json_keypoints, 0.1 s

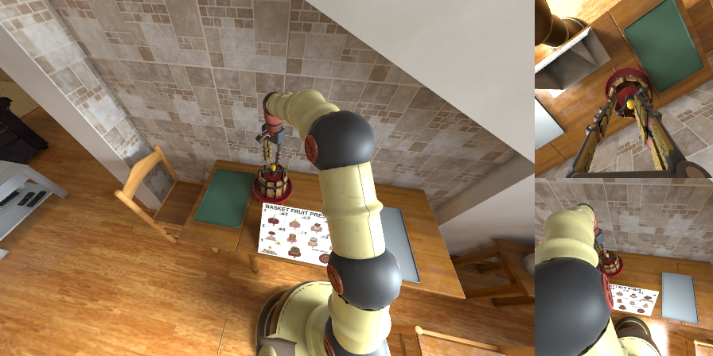R 671 231 1107, -1 0 -100, 58 81 -1, 44. Base. Camera 54 202 1749, 61 5 -79, 9 -100 0
{"arm": {"points": [671.7, 231.7, 1226.5, 652.0, 205.4, 1106.8, 689.5, 257.3, 1106.3]}, "base": [0.0, 0.0, 0.000]}

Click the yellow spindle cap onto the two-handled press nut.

{"done": true}
